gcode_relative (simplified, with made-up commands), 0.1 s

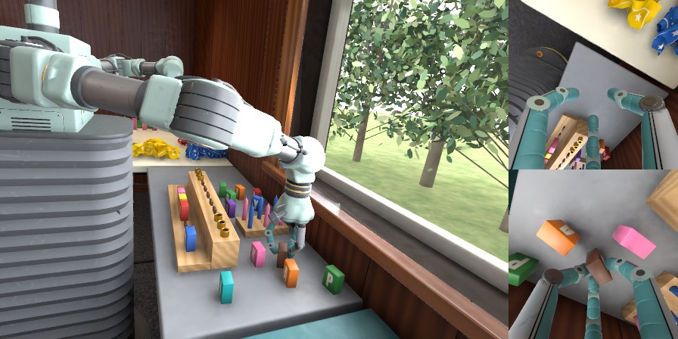R 570 -344 41, 0 0 -100, -3 100 0, 20, tips 0 -13 147, 25 14 149, -11 7 146. L 365 398 203, 0 0 -100, 54 84 0, 49, tips 0 33 146, 28 -17 147, -28 -17 147. Base. Camera 230 -884 427, 37 88 -29, 93 -36 11

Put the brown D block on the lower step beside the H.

T1 G91 G1 X-1.3 Y1.0 Z12.1 A0.0 B0.0 C0.0 S5.7
T2 G91 G1 X0.0 Y0.0 Z0.0 A0.0 B0.0 C0.0 S50.0
